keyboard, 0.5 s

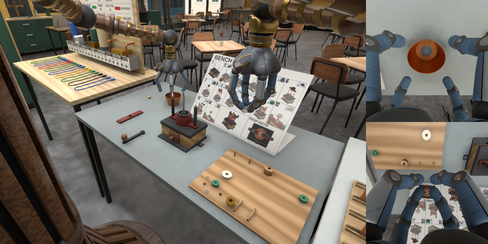R 210 291 589, 0 100 1, -6 -1 100, 24, tips 0 -22 178, 22 0 178, 0 22 179, -22 0 179. L -67 462 1136, 0 100 -1, -100 -1 -5, 115, tips 0 67 179, 67 0 179, 0 -67 179, -67 0 179. Base. Camera 1343, 0 52 85, 100 0 0

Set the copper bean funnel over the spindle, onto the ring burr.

R> d59 f2 s60 L> d5 f3 w1
